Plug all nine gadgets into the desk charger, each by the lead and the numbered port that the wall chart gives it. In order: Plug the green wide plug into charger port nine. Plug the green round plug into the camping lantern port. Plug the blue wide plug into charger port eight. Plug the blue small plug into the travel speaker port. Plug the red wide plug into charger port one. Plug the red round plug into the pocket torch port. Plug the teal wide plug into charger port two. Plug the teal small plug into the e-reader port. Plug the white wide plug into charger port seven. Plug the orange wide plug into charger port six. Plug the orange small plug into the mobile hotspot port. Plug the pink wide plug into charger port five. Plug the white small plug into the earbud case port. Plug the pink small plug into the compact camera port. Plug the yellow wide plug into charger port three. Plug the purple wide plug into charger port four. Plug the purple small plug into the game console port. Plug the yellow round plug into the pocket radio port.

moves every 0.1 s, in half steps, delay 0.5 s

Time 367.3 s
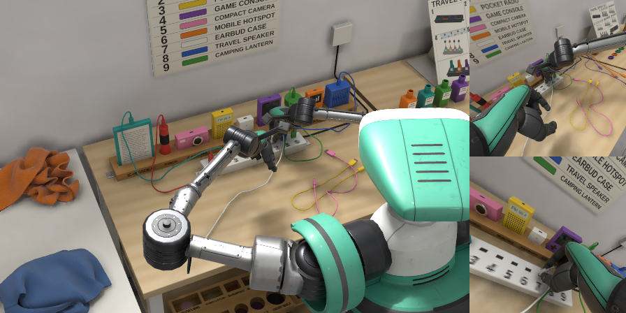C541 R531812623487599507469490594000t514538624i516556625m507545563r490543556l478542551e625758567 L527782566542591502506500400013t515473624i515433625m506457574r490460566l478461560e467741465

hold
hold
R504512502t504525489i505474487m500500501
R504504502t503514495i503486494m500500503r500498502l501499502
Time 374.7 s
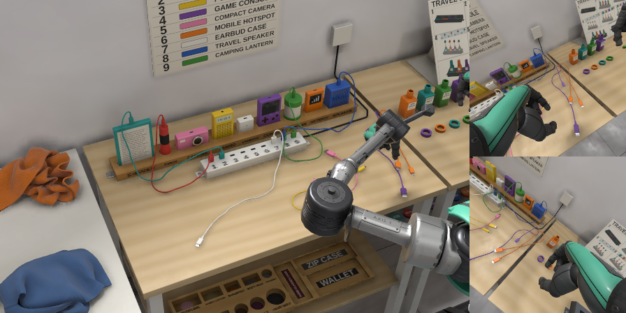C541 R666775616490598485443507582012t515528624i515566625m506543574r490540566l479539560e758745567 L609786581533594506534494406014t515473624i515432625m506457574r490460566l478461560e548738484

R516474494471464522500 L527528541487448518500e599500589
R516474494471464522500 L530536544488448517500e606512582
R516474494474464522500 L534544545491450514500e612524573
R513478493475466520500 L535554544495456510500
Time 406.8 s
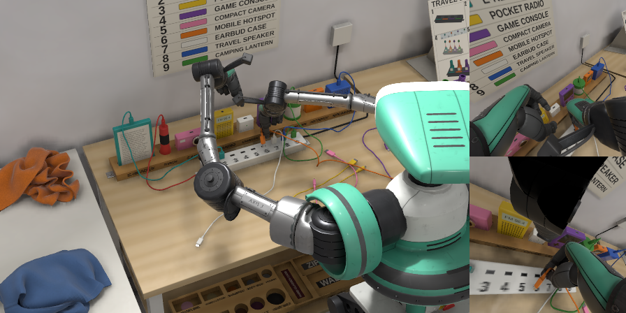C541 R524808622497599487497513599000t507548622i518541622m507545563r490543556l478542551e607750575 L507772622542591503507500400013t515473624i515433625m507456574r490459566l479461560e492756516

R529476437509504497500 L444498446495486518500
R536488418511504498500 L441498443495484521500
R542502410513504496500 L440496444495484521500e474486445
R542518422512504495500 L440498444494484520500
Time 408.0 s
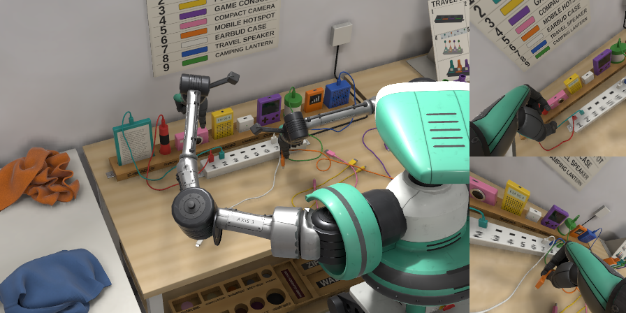C541 R538809598499600500502500600000t507548622i518541622m507545563r490543556l478542551e621747584 L478772596511599502533499405013t515473624i515433625m507456574r490459566l479461560e481753493

R503502500
hold
hold
hold
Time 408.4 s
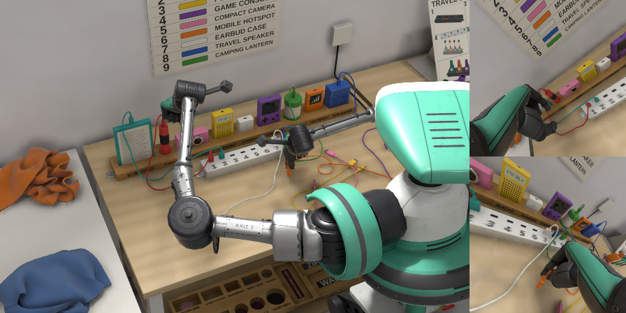C541 R542818597500600500502500600000t507548622i518541622m507545563r490543556l478542551e624751585 L469772589501600501540500408013t515473624i515433625m507456574r490459566l479461560e479752485

hold
Rt508499501i500502501r500500501
Rt508484503i498518505m500499504r500499502l500500502
Rt506469503i497536505m500497506r500498505l501497505
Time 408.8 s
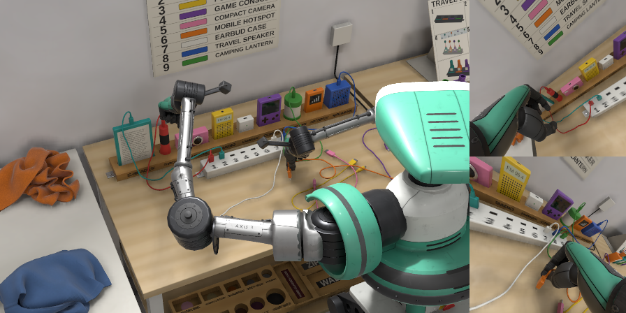C541 R542819597500600500502500600000t507548622i518541622m507545563r490543556l478542551e624751585 L468772588500600500540500408013t515473624i515433625m507456574r490459566l479461560e479752485

Rt506467503i497539504m499501508r500498508l501497507
Rt504474501i498529500m500500504
Rm500500505r500499505l500500504
Rr500500502
Ri500502500r500500501
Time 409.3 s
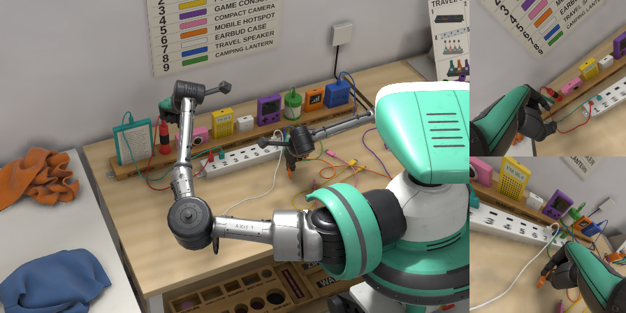C541 R542818597500600500502500600000t508543622i518545623m507544565r490542557l478542552e624751585 L468772588500600500540500408013t515473624i515433625m507456574r490459566l479461560e479752485

Ri500501500
Rl501500500
hold
hold
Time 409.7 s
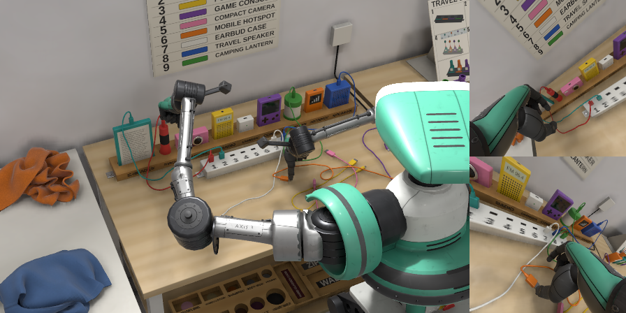C541 R542818597500600500502500600038t514511625i515583626m506543573r490540565l478539559e624751585 L468772588500600500540500408013t515473624i515433625m507456574r490459566l479461560e479752485

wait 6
R500496500
R500490500
R500480500
R501470499
R501458499
R501448499
R500436500e504466502
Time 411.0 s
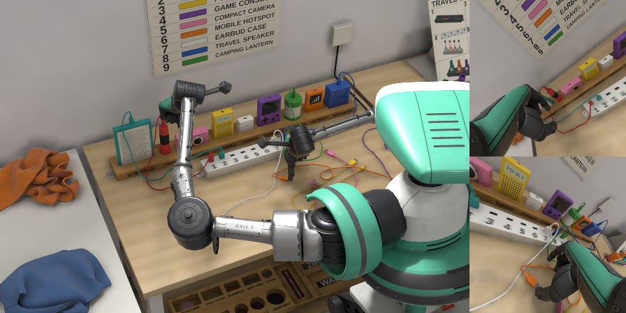C541 R542818597500600500502500600040t515509625i515584626m506543574r490540566l479539560e624751585 L468772588500600500540500408013t515473624i515433625m507456574r490459566l479461560e479752485

R500426500e503460500
R499416499e504458499
R501416499e504462499
R501426499e503468497
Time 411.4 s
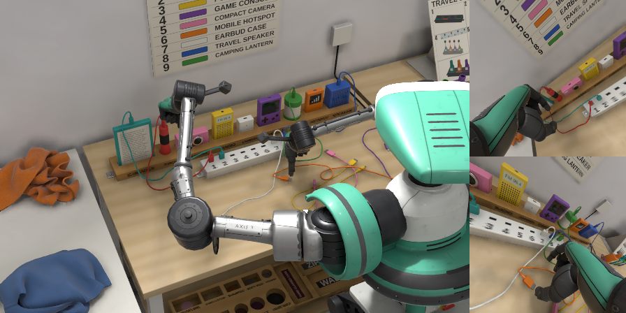C541 R542813597500600500502500600040t515509625i515584626m506543574r490540566l479539560e625749586 L468772588500600500540500408013t515473624i515433625m507456574r490459566l479461560e479752485

R501446499e500476497
R500464500
hold
hold
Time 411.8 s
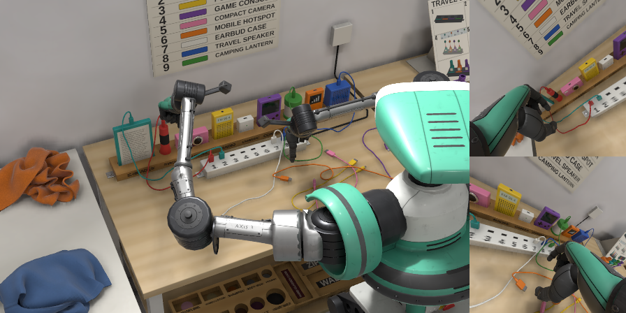C541 R542798597500600500502500600040t515509625i515584626m506543574r490540566l479539560e626742586 L468772588500600500540500408013t515473624i515433625m507456574r490459566l479461560e479752485

R500500500
hold
R499502499t500504500i500495500 L503498497500502497500t500498500i500502500
R497506497t500510500i500489500 L503494494500506494500t501493499i501507499m500500499r500500499l500500499
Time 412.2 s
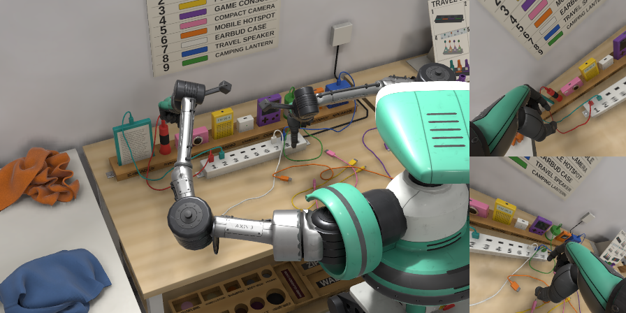C541 R542787597500600500502500600040t515509625i515584626m506543574r490540566l479539560e626736585 L468772588500600500540500408013t515473624i515433625m507456574r490459566l479461560e479752485

R496512496500504500500t500510500i500488500 L505490490499514487500t500498500i500502500m499500501r500501500l500499500
R496518493500506500500t500510500i500488500 L509482486498522477500t500501500i500499500l500499500
R493526490500508500500t500509500i500494500 L513478482498530469500m500500501r500500501l500500501
R492532488500510500500t500503500i500496500 L516472479499538463500
R492536488500510500500 L518470478499542460500
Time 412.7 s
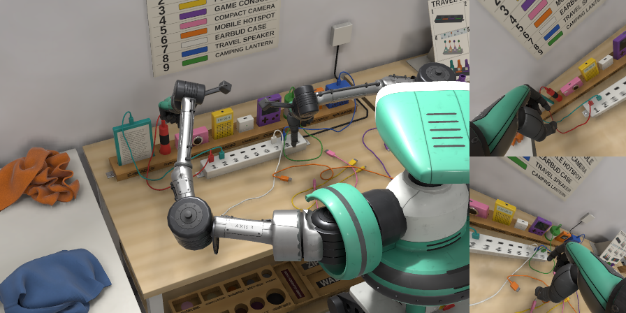C541 R542786597500600500502500600038t515510625i515583626m506543574r490540566l479539560e626736585 L468772588501600500540500408013t515473624i515434625m507456574r490459566l479461560e479752485

R492538488500510500500t500504499i500493499m500500499l500500499 L519468477497542459500
R493538490500512500500t500503500i499499500m500501500 L519470477497542459500
R495538491500512500500t500502500i500501500 L519470477497542459500
R497538491500510500500m500500501 L521472478496544457500
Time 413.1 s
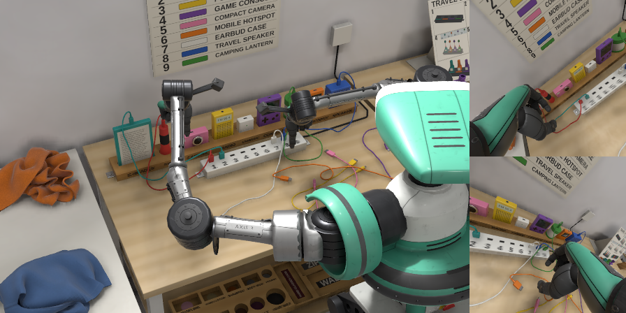C541 R541790596500600500506500600019t515523625i515569626m506543574r490540566l479539560e624738585 L471769585514599498526494404010t515471624i516436625m506456574r490460566l479460560e478752484

R499540493500510500500e486514494 L522472480496544457500
R499538496499510501500l500500501 L521474481497540462500
R499532496499510501500 L519476482497534467500
R499524496 L517482486497530473500e521466543
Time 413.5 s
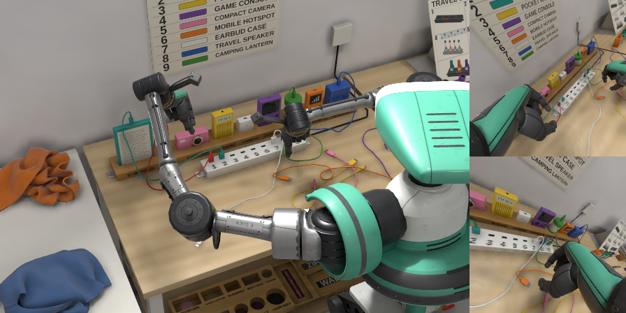C541 R539797594500600500513500599013t515526624i515565625m507543574r490540566l479539559e620743583 L475762580539591489494490401011t515472624i516435625m507456574r490460566l479461560e480751490

R500516497500504500500 L513488491496522481500e515460525
R499510499 L504492493498510489500e507466510
R499504499500502500500
hold
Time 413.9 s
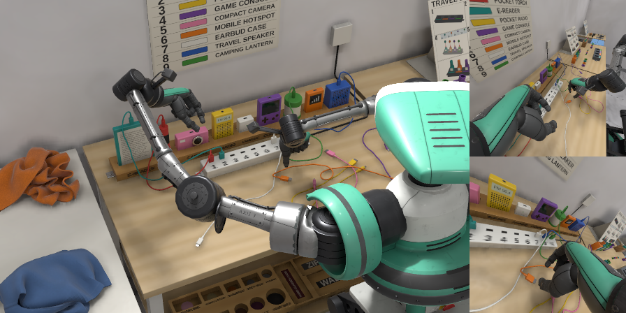C541 R539806592500600500521500598014t515527625i515567626m507543575r490540566l479539559e617746582 L480756575558577473463495407011t515472624i516435625m507456574r490460566l479461560e483749502

R501500499
hold
R501502501
R500510500 L501498499
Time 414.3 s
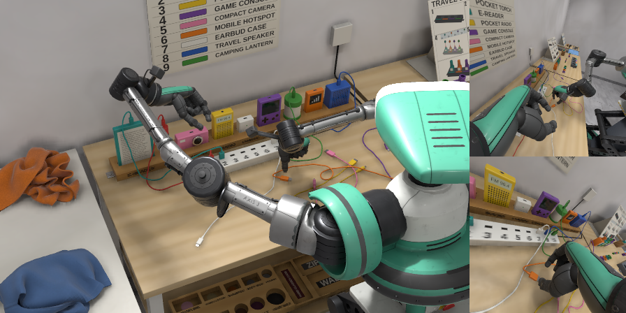C541 R539810592500600499524501597014t515527625i515567626m507543575r490540566l478539560e616748581 L483753573563567462449500414011t515472624i516435625m507456574r490460566l479461560e486743508

R501520499500502500500
R500530497
R499538499500504500500
R500542500
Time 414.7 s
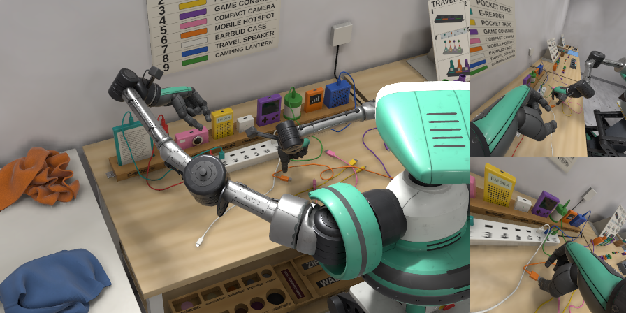C541 R539810592500600499525501597014t515527625i515567626m507543575r490540566l478539560e616748581 L482753573564567462449500414011t515472624i516435625m507456574r490460566l479461560e486742508

R500538500
R500528500
R501520499
R501514499
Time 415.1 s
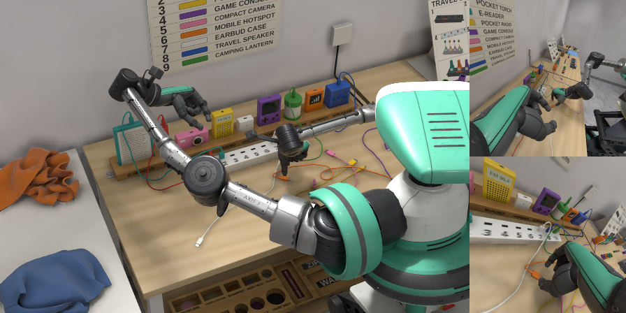C541 R539813591500600499526501597014t515527625i515567626m507543575r490540566l478539560e615750581 L483753572564567462449500414011t515472624i516435625m507456574r490460566l479461560e486743507

hold
R500506500
hold
hold
